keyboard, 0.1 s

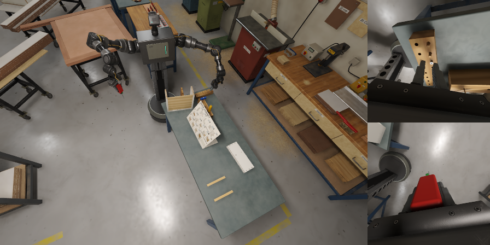R -537 1069 913, 0 100 0, -48 0 -88, 42. L 391 1479 1281, -34 94 -1, 4 1 -100, 18. Base. Camera 1575, 3 88 48, 100 -4 0

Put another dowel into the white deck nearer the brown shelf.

R> x10 L> f5 s1
